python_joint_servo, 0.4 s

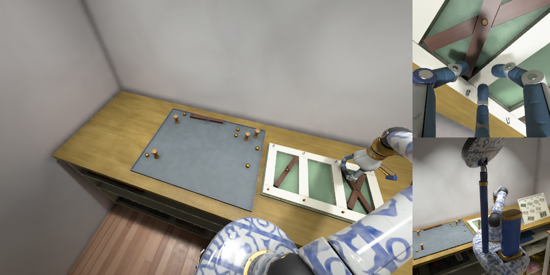R joints 48 60 32 67 -33 59 -119, 571 -311 73, 3 -2 -100, -26 96 -3, 35, tips 0 -29 146, 20 14 145, -19 14 145. Torso joints 574. Base. Camera 12 176 773, 60 21 -78, 33 -94 0
arm.servo_j([0.839, 1.050, 0.559, 1.176, -0.568, 1.029, -2.073])
arm.gripper.move(0.035)
arm.move_thumb(0.000, -0.029, 0.146)
arm.move_index(0.020, 0.014, 0.145)
arm.move_middle(-0.019, 0.014, 0.145)
torso.move(0.574)
base.move(0.000, 0.000, 0.000)

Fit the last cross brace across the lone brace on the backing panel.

arm.servo_j([0.705, 1.002, 0.516, 1.143, -0.479, 1.095, -1.722])
arm.gripper.move(0.045)
arm.move_thumb(0.000, -0.030, 0.147)
arm.move_index(0.026, 0.016, 0.147)
arm.move_middle(-0.025, 0.015, 0.146)
